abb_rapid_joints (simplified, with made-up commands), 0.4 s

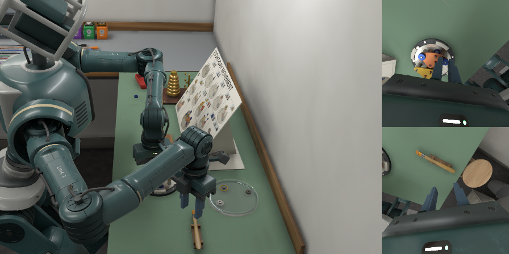R joints 95 75 -84 110 -85 100 1, 400 -369 141, 0 0 -100, 56 -83 0, 40. L joints 92 -8 -96 91 92 -83 -160, 329 -130 56, 0 0 -100, -98 -20 0, 14. Torso joints 332. Base. Camera 201 -1179 935, 18 82 -55, 98 -19 5
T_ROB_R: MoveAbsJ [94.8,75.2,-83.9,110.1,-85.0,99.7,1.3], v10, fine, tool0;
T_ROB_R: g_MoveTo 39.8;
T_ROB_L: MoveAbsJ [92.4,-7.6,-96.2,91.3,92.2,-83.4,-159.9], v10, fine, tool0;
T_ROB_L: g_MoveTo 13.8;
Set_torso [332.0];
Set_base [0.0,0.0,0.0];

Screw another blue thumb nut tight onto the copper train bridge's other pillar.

T_ROB_R: MoveAbsJ [94.6,75.3,-84.0,110.2,-85.2,99.4,1.3], v10, fine, tool0;
T_ROB_L: MoveAbsJ [92.2,-7.6,-96.5,91.3,92.1,-83.1,-105.7], v10, fine, tool0;
T_ROB_L: g_MoveTo 28.8;
Set_torso [334.0];
Set_base [0.0,0.2,0.0];
